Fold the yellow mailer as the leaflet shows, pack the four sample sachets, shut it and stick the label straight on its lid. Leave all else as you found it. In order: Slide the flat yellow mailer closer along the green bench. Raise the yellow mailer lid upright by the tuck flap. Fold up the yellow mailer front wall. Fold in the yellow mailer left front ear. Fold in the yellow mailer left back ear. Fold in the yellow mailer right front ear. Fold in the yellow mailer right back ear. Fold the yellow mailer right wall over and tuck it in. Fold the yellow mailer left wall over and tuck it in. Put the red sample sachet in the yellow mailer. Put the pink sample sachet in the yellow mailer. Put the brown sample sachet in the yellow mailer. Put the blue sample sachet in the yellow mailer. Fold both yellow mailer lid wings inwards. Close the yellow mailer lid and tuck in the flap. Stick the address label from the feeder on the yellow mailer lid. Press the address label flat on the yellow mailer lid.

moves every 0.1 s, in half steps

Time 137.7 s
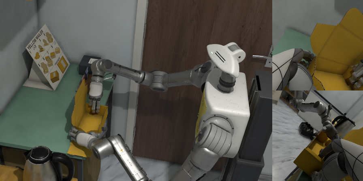C536 R475830654495599486492485401006t517539633i525562634m506561634r489547558e559804692 L469829609511545589599499488104t509512630i527375626m509375629r488382628e556836512

R503534501502502492500t501515495i499494498m500495498 Lt499495501
R503536501504502491500t502518494i499493498m500494497 Lt499495501
R503536501504502491500t501518494i499493498 Lt499495501
R503536501504502491500t501517494 Lt499495501
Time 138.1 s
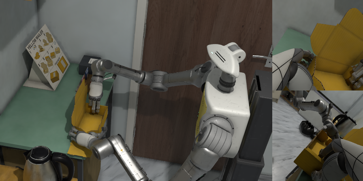C536 R475830654495599488492488401004t517541633i525562634m506561634r489547558e559803692 L469829609511545589599499488104t509512630i527375626m509375629r488382628e556836512

R503536501506502490500t501517493 Lt499495501
R503536501506502490500t501517493 Lt499495501
Rt501517493 Lt499495501
R504536503t501516494r500500503 Lt499495501
R504536503501500490500t501516494 Lt499495501
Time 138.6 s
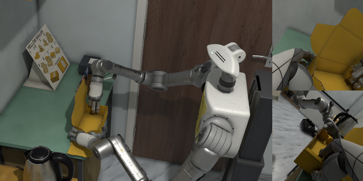C536 R475830654495600492491491401004t517541633i525562634m506561634r489546557e559803693 L469829609511545589599499488104t509512630i527375626m509375629r488382628e556836512

Rt501516494 Lt499494501
Rt501516494 Lt499494501
Rt501516494 Lt499494501m499506501
Rt501516494 Lt499495501
Rt501516494 Lt499495501
Rt501516494 Lt498494501
R504538503t501514495i499494498m500495498 Lt498494501
R504540503t501513495 Lt498494501
R504542503t501513496 Lt498494501
R504544503t501512496i499495498m500496498 Lt498494501
Rt501512496 Lt498494501
Rt501512496 Lt498494501
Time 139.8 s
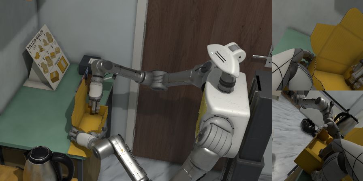C536 R475831654495600492491492401005t517541633i525562634m507561633r489546557e559803692 L469829609511545589599498488104t509512630i527375626m509375629r488382628e556836512

Rt501512496 Lt498494502
Rt501512496 Lt498494501
Rt501512496m499496499 Lt498494501
Rt501511496 Lt498494501
Rt501514495i499494498m499495498 Lt498494501
R506534503t502525489i498489496m499490495r500500504 Lt498494501m499505501
R506524503t504531485i497485494m499486493 Lt498494501
R506516503t504531485 Lt498494501
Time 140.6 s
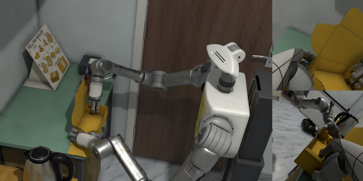C536 R475830655496600492491492401003t517542633i525562634m506561634r489546557e559803693 L468829609511545589599498488104t509513630i526376627m509376629r488382628e556836512

R508506502t504532485i497484494r500500503 Lt498493502i499503501
R508504502498500492500t504531484m500485492 Lt498493502
R505502502497500495500t504531484 Lt498492502i499502500r500499500
R505500502t504531484i498483493 Lt498492502i499501500
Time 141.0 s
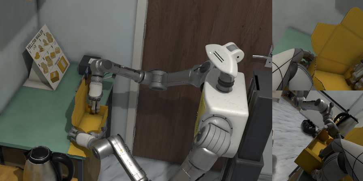C536 R475830655498600491491491401003t517542633i525562635m506561634r489547559e559803693 L468829609512545589599498488104t509513630i526376626m509376629r489381628e556836512

R505498502496502497500t504531484 Lt498492502
R504496503495502496500t504531484 Lt498492502r500501500
R504496503t504531484 Lt498492502
R503496501498500496500t504531484 Lt498492502
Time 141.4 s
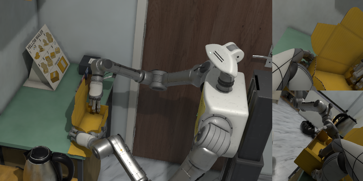C536 R476830655498599489491489401003t517542633i526562635m506561634r489547559e559803693 L469829609512545589599497488104t508513630i526376626m509376629r489382628e556836512

Rt504531483 Lt498492502
Rt504531483 Lt498492502r500499500
R503498501499500498500t504531484 Lt498492502
Rt504531484 Lt498492502
Rt504531484 Lt498491502r500501500
Rt504529486i496484493m500487493 Lt498491502
R502506499t503525488i496486494m500489494 Lt498491502i500502501
R502512499t503522490i497488495m500490495 Lt498492502r500499500
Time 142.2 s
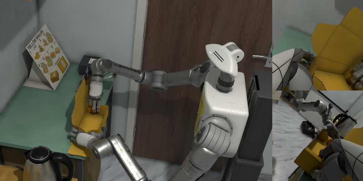C536 R476830655498599489491489401003t517542633i525562635m506561634r489547559e559803693 L469829609512545588599498488104t509513630i526376626m509376629r489382628e556836512

R502516499t502520492i498489496m500491496 Lt498492502m498504501
R500520500t502518493i499490496m500492496 Lt498492501
R500524500t502517493i499491496 Lt498492501r500501500
R501528502t501517494i499492497m500493497 Lt498492501m499504501
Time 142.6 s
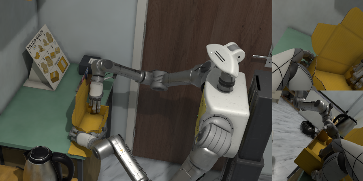C536 R476830655497599489491489401004t517541633i525562635m507561634r489547559e559803693 L469830609512545589599498488104t509512630i526376626m508375629r489382628e556836512

R501532502t501516494 Lt498493501
R501536502t501516494 Lt497493502r500499500
R501538502t501516494m499494497 Lt497493502
Rt501515494 Lt497493501
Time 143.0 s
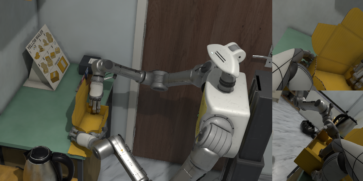C536 R476830655496599489492489401004t517541633i525562635m506560634r489547558e559803693 L469830609512545589599498488104t509512631i526375626m508375629r489381628e556836512

Rt501515494 Lt497493501r500501500
Rt501515495i499493498 Lt497493501
Rt501515495 Lt497493501
Rt501515495 Lt497493501r500499500
Rt501515495 L498502501t497493501
Rt501515495 Lt497493501
Rt501515495 Lt497493502m500504501r500501500
Rt501515495 Lt497493502
Rt501515495m500495498 Lt497494501i500502501
R501532502t501512496i499495498m500496498 Lt499497500i500501500m500502500
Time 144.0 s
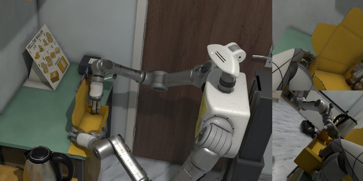C536 R476830655496599489492489401004t517540633i526562635m506560634r489547558e559803693 L469830609511545589599498488104t509513630i527375626m509375629r489382628e556836512

R501526502t501510497i499496499m500497499 Lt500500499i499500500m499500500r500499500
R501520502t500509497m500498499 Lt500501499i500499499m500499499
R501512502t500508498i499497499 Lr500498499
R501510502t500507498m500498499 Lt500501500i500498499m500498499r499497499
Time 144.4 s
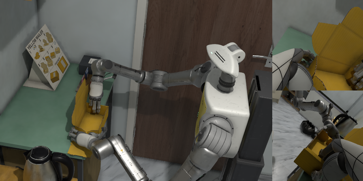C536 R476830655497599489491489401005t517540633i525562635m507561634r489547558e559803693 L469830609511545589599498488104t508514629i527374625m509374628r490381628e556836512

Rt500507498 Lt500502500i500497498m500497498r499496498
Rt500506498 Lt499505500i500496497m500496497r499494496
Rt500506498i500497499 Li500498498r499494496
Rt500506498m500498499 Lt500502499
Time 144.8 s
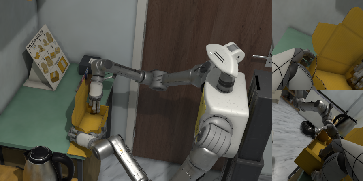C536 R476830655497599489491489401005t517540633i525563635m507561634r489547559e559803693 L469830609511545589599498488104t508518629i527371623m509371626r489376625e556836512

Rt500506498 Lt500504498i499501501m499499499r500497498
Rt500506498i499497499 Lt499506497i499500501m498500499r500497497
Rt500505498 Lt499507498m498501500r500497498
Rt500505499 Lt499505498i499500501
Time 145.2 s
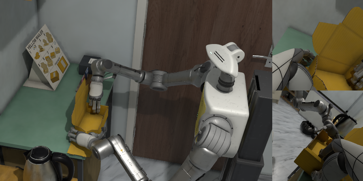C536 R476830655497599489491489401006t517540633i525563635m507562634r489547559e559803693 L469830609511545589599498488104t507525627i526371624m507370624r489371621e556836512

R503508501t500504499
R503506501t500504499i500498499
R503504501t500504499m500499500r500499503
R502500499t500503499
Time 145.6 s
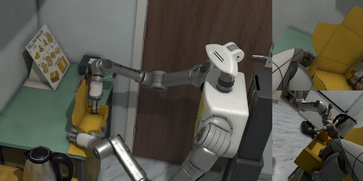C536 R476830655498599489491489401006t517540634i525563635m507562635r489546560e559803693 L468830609512545589599498488104t507527625i525371624m507371625r489370621e556836512

R502500499t500503499
R502500499m500498499r500500502
hold
Rr500500502
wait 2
R502506499t500504499m499497499r500499502
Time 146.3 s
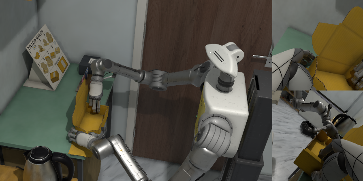C536 R476830655499599489491488401007t517540634i526563635m507562635r489546561e559803693 L469830609512545589599498488104t507527625i525371624m507371625r489370621e557836512

R502512499t500505499r500499501
R502518499r500500501
R502524499
R502528499r500500501
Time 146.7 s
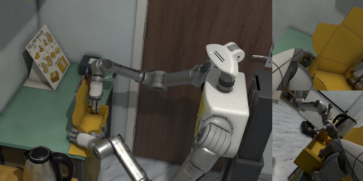C536 R476830655498599489491488401006t517540634i525563635m506562635r489546560e559803693 L469830609511545589599498488104t507527625i525371624m507371625r489370621e557836512

R502534499t500505498
R503538501t500505498
R504542500
Rt500506499i500498500
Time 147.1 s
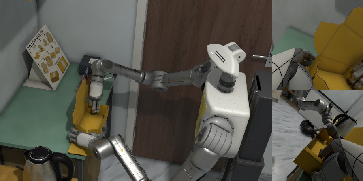C536 R475831655496599489491489401007t517538634i525562635m506561634r489546558e559803693 L469830609511545589599498488104t507527625i525371624m507371625r489370621e556836512

R505542502t500506499
hold
Rt501507498
Rt501507498
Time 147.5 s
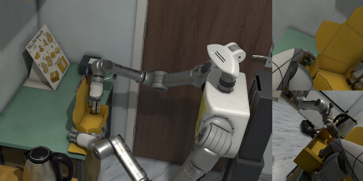C536 R475831655495599489492489401007t516538634i526562635m506560634r489546557e560803693 L469830609511545589599498488104t507527625i525371624m507371625r489370621e556836512

Rt501507498
R505538502t500505499r500499502
R507530501t500502500i500499500m500499500r500500502
R507522501t500499500i500501500m500501500r500500501
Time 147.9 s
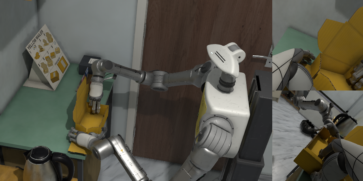C536 R475831655495599490491489401007t516537634i526562635m506560634r489546556e560803693 L469830609511545589599498488104t507527625i525371624m507371625r489370621e556836512

R510512501
R510502501i500502500m500502500
R509498500t500499500i500502500m500502500
R506494499t500498500i500503500m500503500
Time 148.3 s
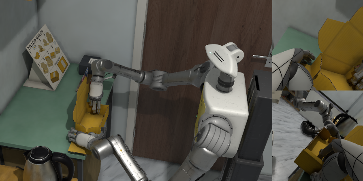C536 R476831655498599489491489401010t516536634i526563635m506562634r489546557e560803693 L468830609512545589599498488104t507527625i525371624m507371625r489370621e556836512

R504490500r500500501
R502488499
Ri500501500m500502500r500499504
Rm500502501r500498508
